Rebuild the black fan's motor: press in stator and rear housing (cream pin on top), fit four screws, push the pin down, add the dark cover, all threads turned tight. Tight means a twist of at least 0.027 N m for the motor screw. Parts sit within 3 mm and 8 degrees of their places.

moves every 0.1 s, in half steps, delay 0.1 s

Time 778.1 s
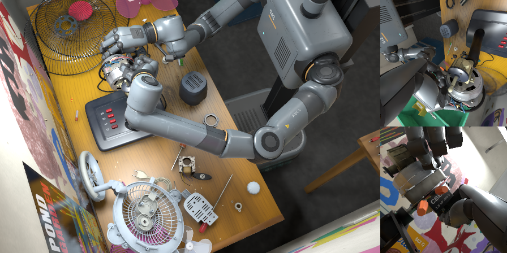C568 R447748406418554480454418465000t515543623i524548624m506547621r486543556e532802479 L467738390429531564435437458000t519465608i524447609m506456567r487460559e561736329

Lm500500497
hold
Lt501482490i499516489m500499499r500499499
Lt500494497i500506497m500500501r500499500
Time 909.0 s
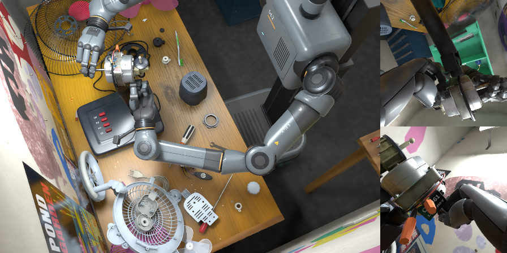C568 R437747389479558422498420441000t516542623i524551624m506550623r486543556e507763501 L467755389473425560485442420000t514452604i524454607m506455564r486457557e567775333

Lt506492496i499511492
Rt503513495 Lt506490495i499512491
hold
hold
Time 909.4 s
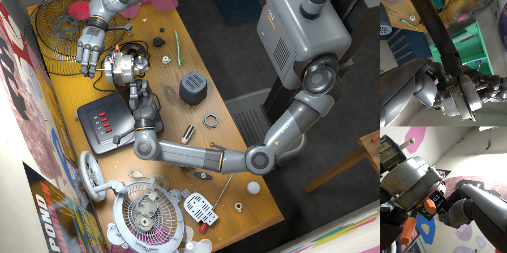C568 R437747389479558422498420441000t516542623i524551624m506550624r486543556e507763501 L467755389473425560485442420000t514451604i524454607m506455564r486457557e567775333

hold
hold
hold
hold
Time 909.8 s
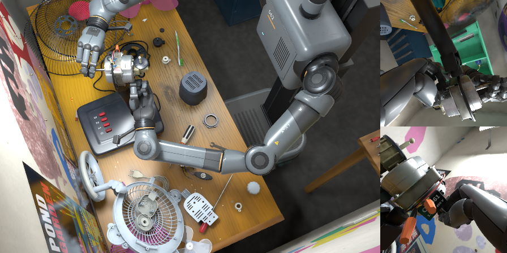C568 R437747389479558422498420441000t516542623i524551624m506550624r486543556e507763501 L467755389473425560485442420000t514451604i524454607m506455564r486457557e567775333

hold
hold
hold
hold
